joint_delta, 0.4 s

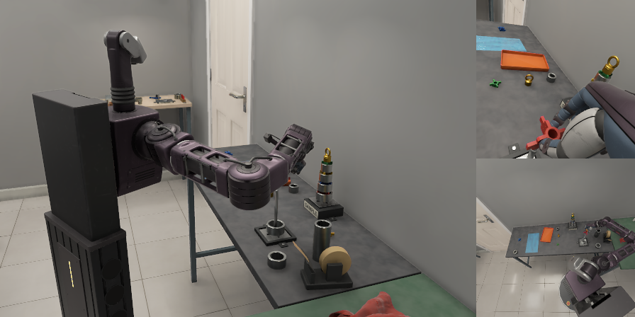R joints 110 100 -103 118 108 -60 7, 375 -318 1010, -10 37 -92, 97 25 0, 5, tips 13 27 104, 13 51 106, 5 38 53, -8 36 47, -18 35 43. Torso joints 638. Base. Camera -556 -993 1478, 69 64 -34, 68 -74 1

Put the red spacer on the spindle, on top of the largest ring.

R492498491508513512480495t501506499i501492497m500500501r500499500l501499501 B500500500
